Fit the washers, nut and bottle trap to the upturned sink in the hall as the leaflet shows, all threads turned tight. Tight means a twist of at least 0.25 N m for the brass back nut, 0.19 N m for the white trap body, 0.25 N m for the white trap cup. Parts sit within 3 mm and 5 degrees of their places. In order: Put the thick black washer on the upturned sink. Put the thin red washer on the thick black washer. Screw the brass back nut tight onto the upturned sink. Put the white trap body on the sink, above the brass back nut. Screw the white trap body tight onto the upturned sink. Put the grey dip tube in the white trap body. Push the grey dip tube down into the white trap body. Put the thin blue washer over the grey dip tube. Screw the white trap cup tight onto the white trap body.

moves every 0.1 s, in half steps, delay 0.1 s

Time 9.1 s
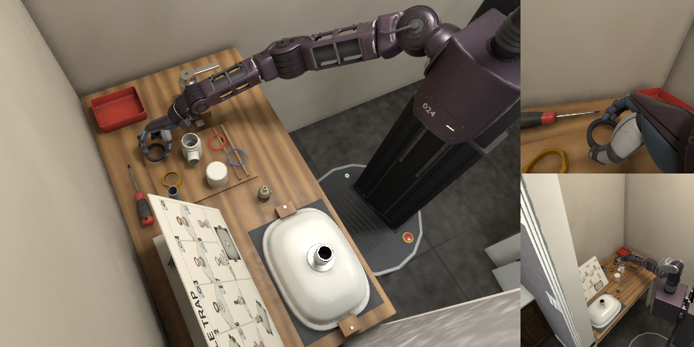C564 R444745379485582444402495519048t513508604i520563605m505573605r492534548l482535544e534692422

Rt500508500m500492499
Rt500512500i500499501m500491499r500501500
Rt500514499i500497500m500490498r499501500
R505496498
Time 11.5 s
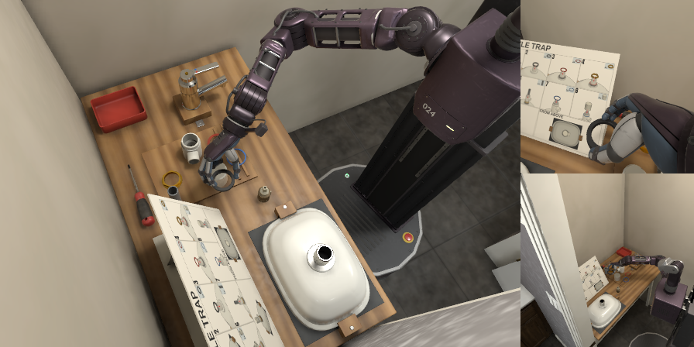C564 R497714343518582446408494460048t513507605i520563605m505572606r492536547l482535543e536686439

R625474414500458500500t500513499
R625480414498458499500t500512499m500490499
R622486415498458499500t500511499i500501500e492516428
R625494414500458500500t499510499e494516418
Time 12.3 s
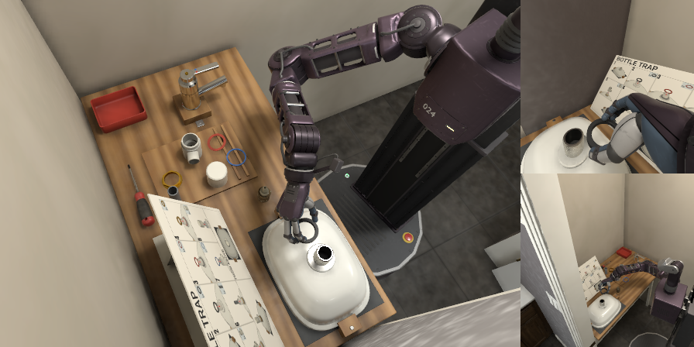C564 R545708311543582463443494418047t512507604i520563605m505572605r492536547l482535543e534693411

R547516467499484502500
R526522484
R510516496500498500500
R504508500
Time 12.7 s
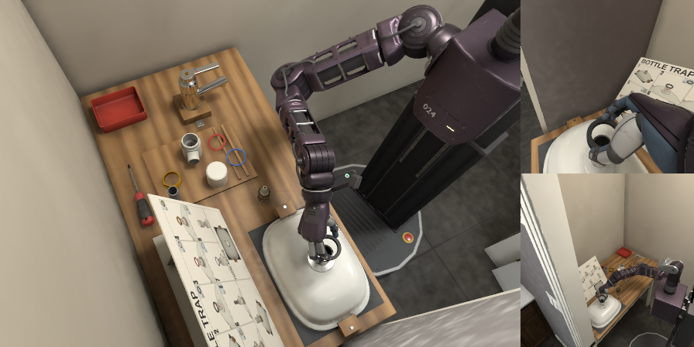C564 R556711304547583469453493412048t512507604i520563605m505572605r492536547l482535543e536695402

R503502499
Rt500509500m500492499
Rr500500501
Rm500491499
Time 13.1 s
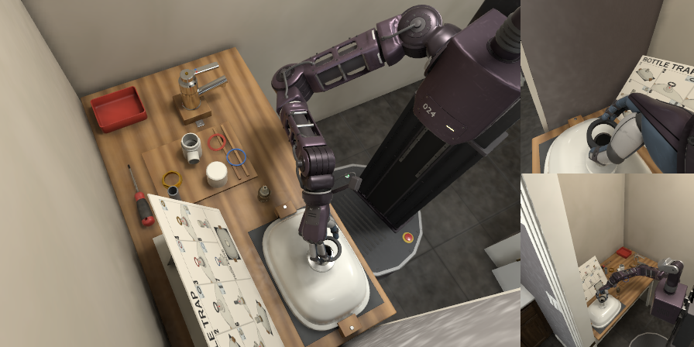C564 R556713304547582469453494412048t512507604i520563605m505572605r492536547l482535543e536696402

Rt500510500
Rt500511499i500499500m500490498r499500499
Rt500512499
R500500500
hold
Rt500510500m500491499
Ri500501500
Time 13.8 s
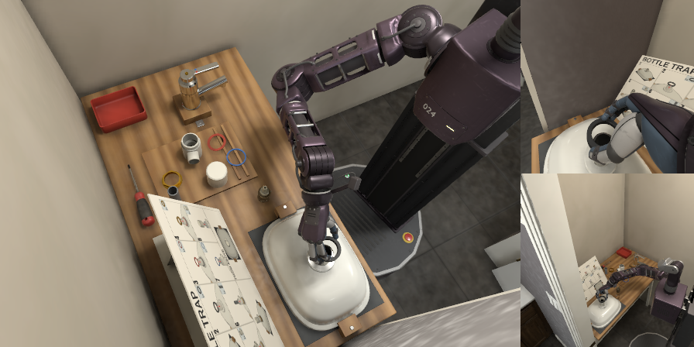C564 R556713304547582469453493412047t513508605i520562605m505573605r491536547l482535543e536696403

Rt500509500
Rt500511499m500490498
Rt500513499i500499500m500489498
Rt500514499i500498500m500488498
Rt500513499
Rt500512499m500489499
hold
R503502499t499510499i500501500m500490499
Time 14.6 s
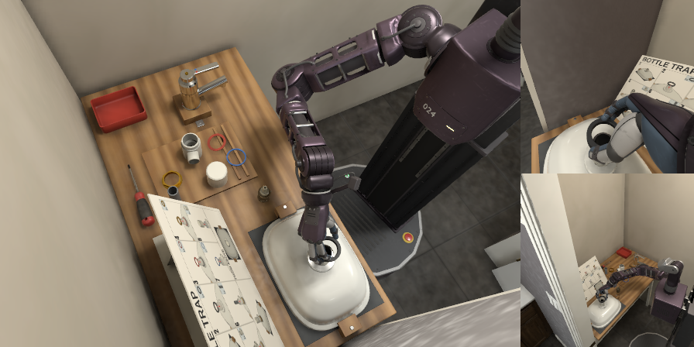C564 R556713304547582469453493412046t513508605i520561605m505573605r491536547l482535543e536696403

R503508499t499509499i500502500m500490498
R501514498t499508499m500491498
R501518498
R501518498
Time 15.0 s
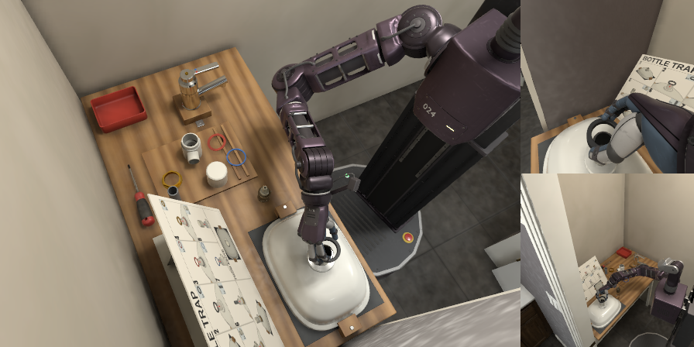C564 R556714303547582469453493412048t513507604i520563605m505572605r491536547l482535543e536697403

R501516498t500510500m500491499
R501516498
R503518499
R503522499t500511499i500499500m500490499
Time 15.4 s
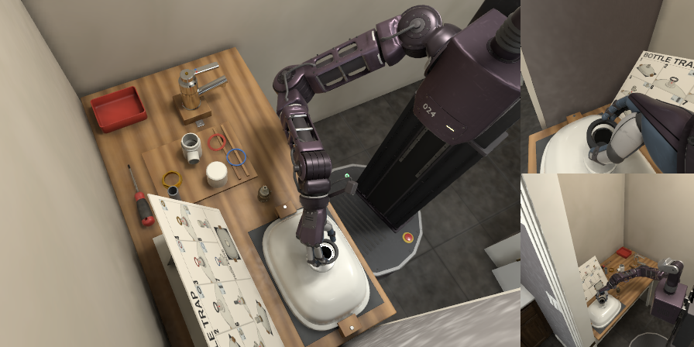C564 R555718303547582469453493412048t513507605i520563605m505572605r491536547l482535543e537698403

R503528499t500513499
R503534499m500489498
R502536501t499511499m500490498
R502536501
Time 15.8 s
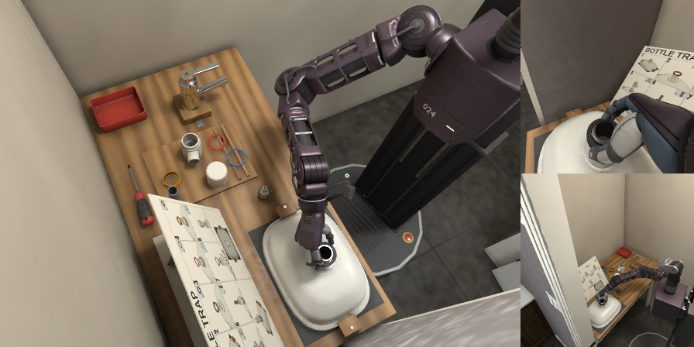C564 R555723303547582469453493412047t513508605i520563605m505573605r491536547l482535543e539700404

R504528501t500510500
R504518500
R503508499
Rt500512499i499497500m500489499
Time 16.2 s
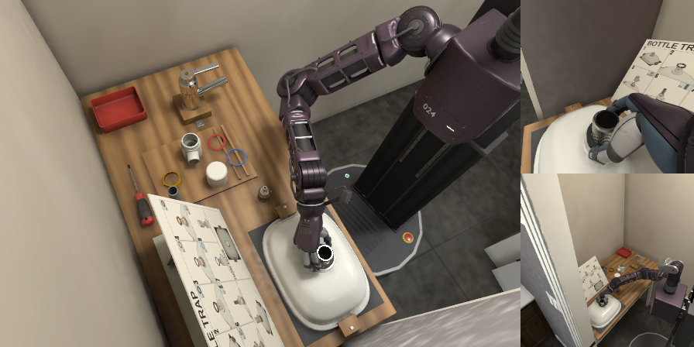C564 R556729303547582469453493412048t513508605i520564605m505572605r491536547l482535543e540703404

R502500501t500514498m500488498
hold
Rt499512499m500490498
Rt500505500i500499500m500496500
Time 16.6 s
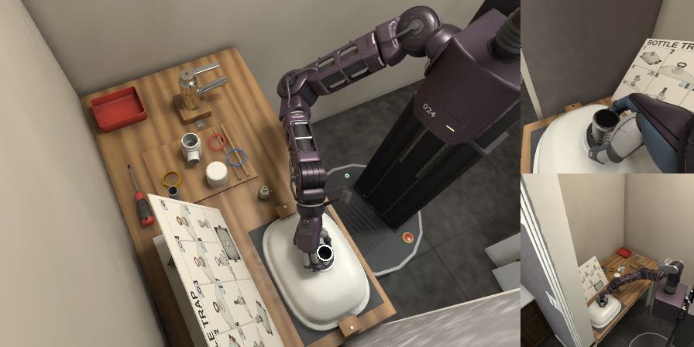C564 R555729303547582469453493412047t513508604i520563605m505573605r491536547l482535543e540703404

R502498501t500499500i500501500m500501500
R502496501t500497500i500503500m500502500
R503494499t500495500i500505500m500504500
R503478499t500488500i500518500m500511500r500500501l500500501
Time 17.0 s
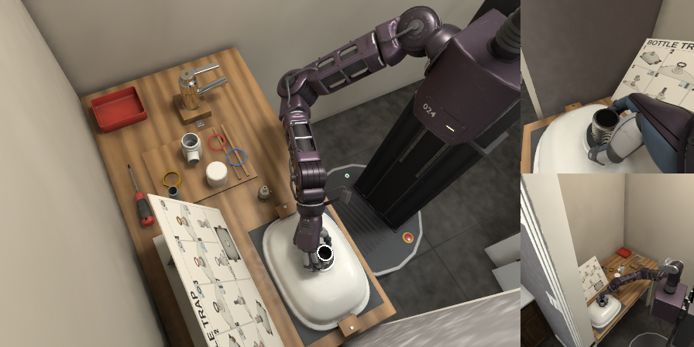C564 R555729303547582469453494412051t513506605i520565605m505575605r491536547l482535543e540703404

R503458499t500492500i500516500m500508500r500498505l501498503
R499438504500498500500i500510500m500503500r500499504l501498504
R493426512501498503500l500499502e473460504
R474426537504496506500r500500502l500500501
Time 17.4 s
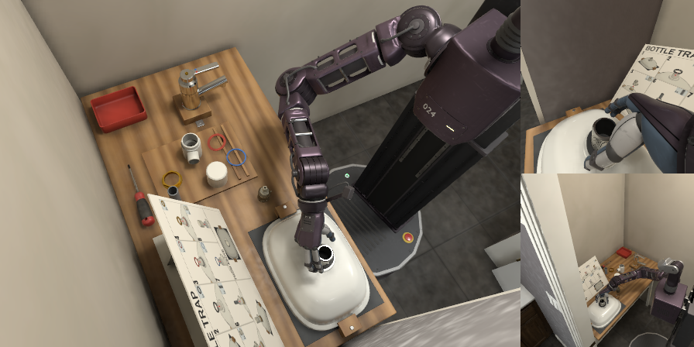C564 R555722303547582469453493412073t513497605i520582606m505583606r491534551l482533546e539700404

R453434563507492509500m500499500l500500501
R434452590512488513500r500500502
R422466605512486518500l500500501
R416480615514484519500r500500502l501500501
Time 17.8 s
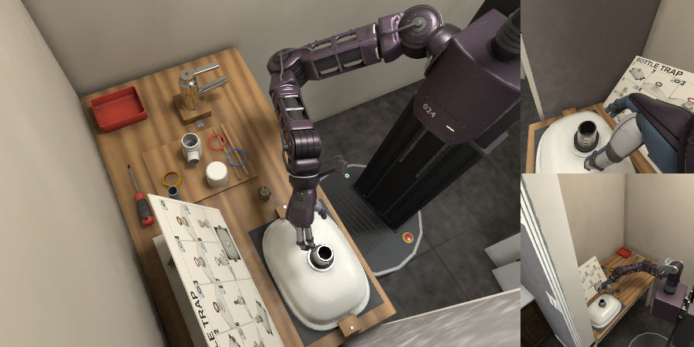C564 R547709315543586475458495409072t513497605i520582606m505582606r491534553l482533548e532689413

R415492617514484519500l501500501
R415504617513484520500l501500501
R415516617513486520500l500500501
R416528613513486520500r500499501l500500501
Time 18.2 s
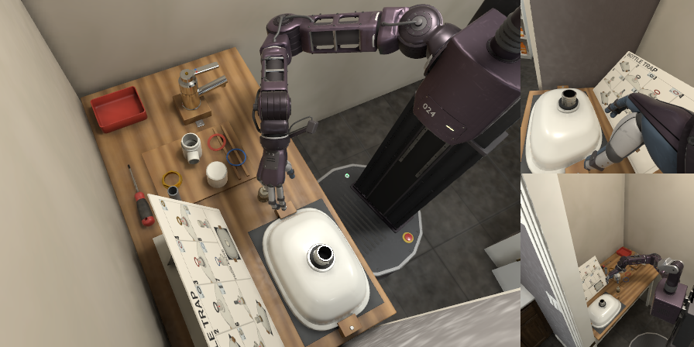C564 R529708338534593487468498405072t513497605i520582606m505582606r491534555l482533549e531680431

R419540612512486520500
R421554606512486520500
R424566605510486519500
R428576600510486519500
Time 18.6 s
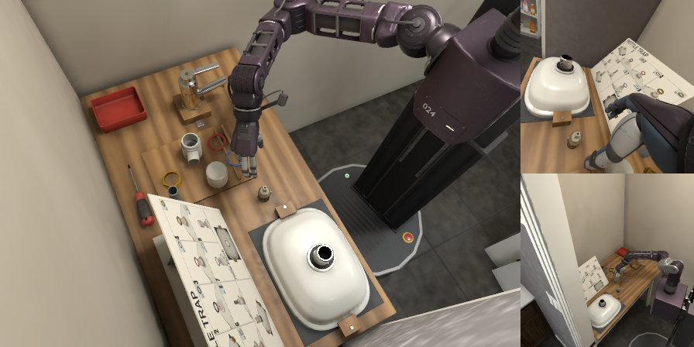C564 R512715361522598497477502403072t513497605i520582606m505582606r491534556l482533550e535675445

R429582597510488519500
R433584592508488518500e511504515
R440580586508488518500
R450574573507490516500
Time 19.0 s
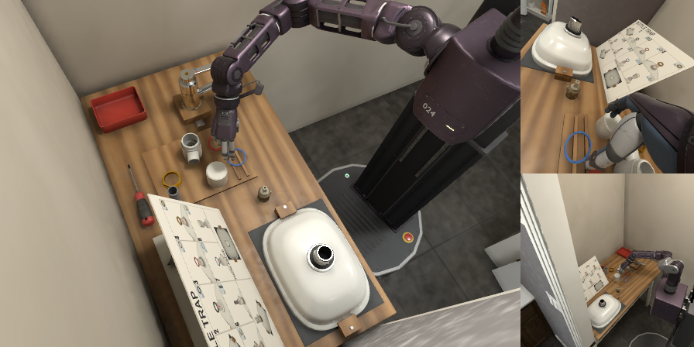C564 R497731381510599503485505401072t513497605i520582606m505582606r491534556l482533550e538676450

R462564554506492513500
R477550532
R490536513
R499520504501500503500
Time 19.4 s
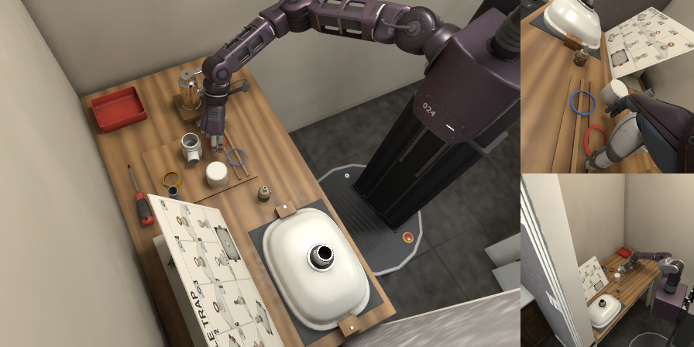C564 R489744393502600507490507401072t513497605i520582606m505582606r491534556l482533550e539679450

hold
R503502499
hold
hold
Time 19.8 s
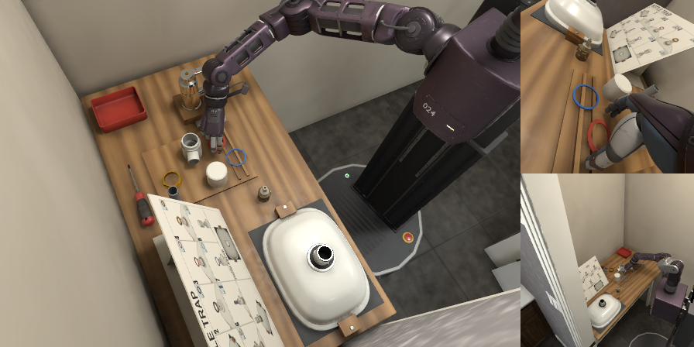C564 R488747394501600507490507401072t513497605i520582606m505582606r491534556l482533550e539681449

hold
R503506497498496499500t500501500i500501500
R503514497496494500500t500508501i500498500m500497500r500500499
R503518497t499502500m500498500r501500500
R503518499t500507501m500497500r500500499
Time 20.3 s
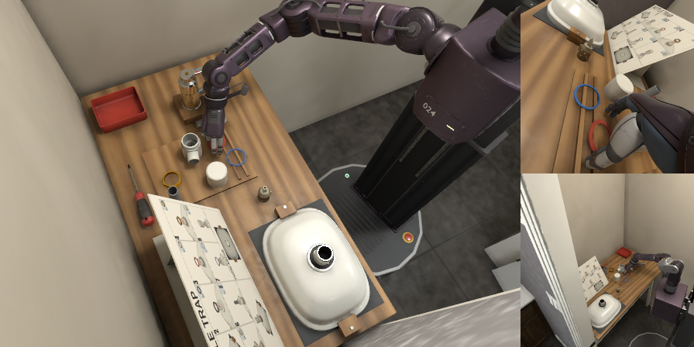C564 R488749393501600506492506400070t513499605i520582606m505581606r491534555l482533550e539682448

R503514497500498500500t500497499i500499499m500500499r500500501
R503508499t500504500i500499500m500497500r500501500
R501504498t500496499i500500499m500501500r500500501
hold
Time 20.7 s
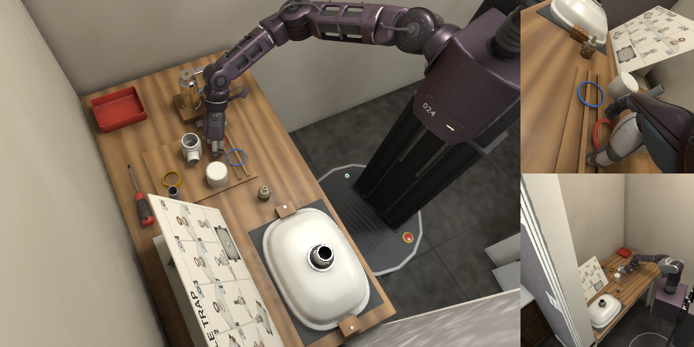C564 R488752393501600505494505400064t513502605i520579606m505579605r492534555l482533550e539684447

R503502499
hold
hold
R503500499m500502500
R503498499
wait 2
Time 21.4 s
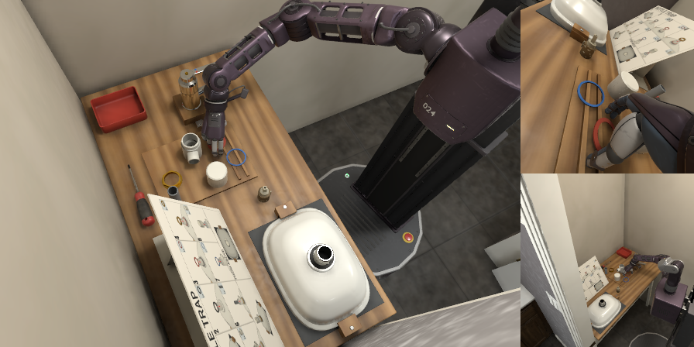C564 R488752393501600505494505400068t512499604i520579605m505580605r492534556l482533550e539684447

Rt500511500i500493500m500488500
hold
Rt500505500i500493500m500494500
Ri500498501
Rt500502500i500498501m500499500r500500499
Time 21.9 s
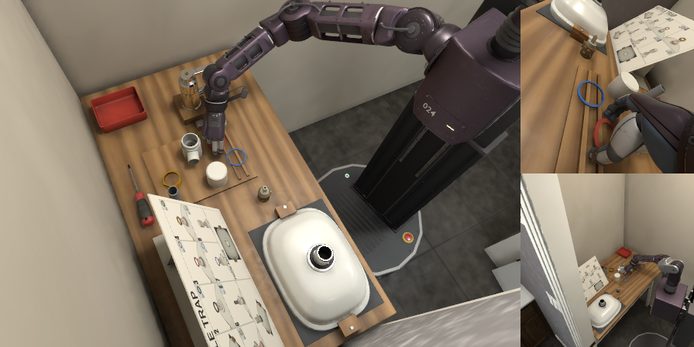C564 R488752393501600505493505400052t513507604i520573605m505571605r492534556l482533550e539684447

Ri500499500r500500498l500500499
R502496501t500503500m500498500l500500498
R502492501m500497500r500500498
R503486499t500503500i500499500r500501498
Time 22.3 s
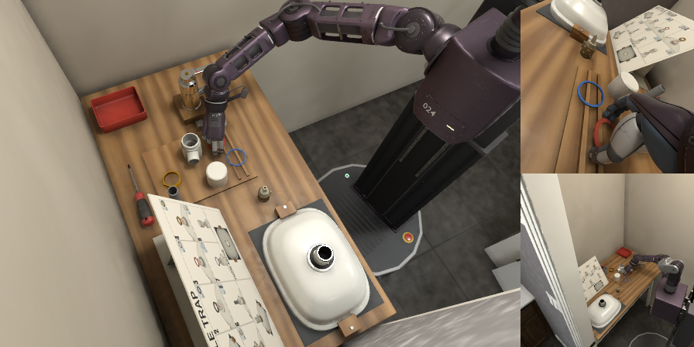C564 R488752393501600505493505400051t513507604i520571605m505572605r492533554l482533549e539684447

R501478498t500503500
R501474498t500503500i500498500m500498500
R501472498i500498500m500498500
R503474499t499500500m500499500r500499503l500500501
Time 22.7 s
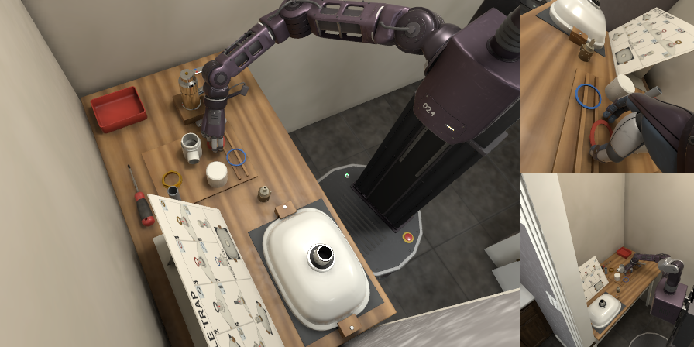C564 R488748393501600505494505400046t513511604i520570605m505569605r492534553l482533548e539682448

R503480499t500499500
R503488499r500500502l500500501
Rl501500501
hold
